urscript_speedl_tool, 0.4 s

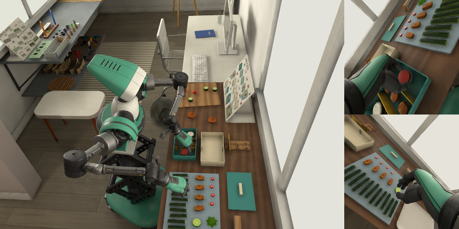R -49 1158 694, 0 100 0, 100 1 8, 13, tips 15 33 125, 24 61 125, 6 61 125, -10 40 66, -21 39 59. L -15 1312 1054, -2 100 2, -81 -3 58, 25, tips 15 -18 124, 15 -71 125, 7 -45 63, -10 -42 56, -22 -41 51. Base. Camera 2214, -5 69 72, 100 7 0

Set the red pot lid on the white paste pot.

speedl(in_tool([0.000, 0.000, 0.000, 0.00, 0.00, 0.00]), a=5) # right
rq_move(220) # right
set_thumb([0.000, 0.000, 0.000]) # right
set_index([0.000, 0.000, 0.000]) # right
set_middle([0.000, 0.000, 0.000]) # right
set_ring([0.000, 0.000, 0.000]) # right
set_little([0.000, 0.000, 0.000]) # right
speedl(in_tool([0.000, 0.000, 0.003, 0.00, 0.00, 0.00]), a=5) # left
rq_move(227) # left
set_thumb([-0.002, 0.021, 0.003]) # left
set_index([-0.002, -0.017, 0.004]) # left
set_middle([0.000, 0.000, 0.000]) # left
set_ring([0.000, 0.000, 0.000]) # left
set_little([0.000, 0.000, 0.000]) # left
set_base([0.000, 0.000, 0.000])
